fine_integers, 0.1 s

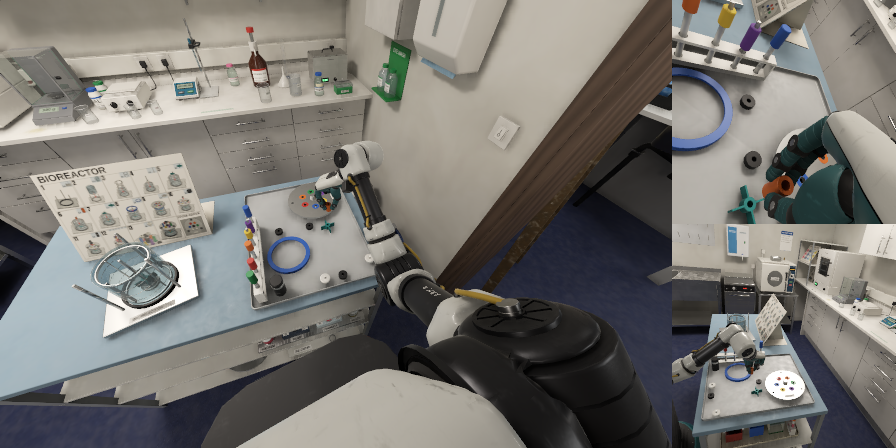R 546 -234 160, -2 1 -100, 69 72 -1, 8, tips 15 34 124, 24 56 126, 6 59 125, -10 43 56, -22 42 51. Base. Head -25 50. Camera 62 -37 688, 58 -27 -77, -42 -91 0
54565,-23366,15953,-11640,-28987,-7,846,1527,3378,12419,2394,5593,12566,572,5855,12460,-974,4271,5617,-2192,4179,5111,0,0,0,-4368,8714

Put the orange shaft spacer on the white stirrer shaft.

59982,-22094,18136,-13480,-28250,109,0,1706,4514,12053,2238,4966,12365,567,5448,12298,-983,4294,5607,-2130,4096,5173,-10,-8,-5,-4347,8715
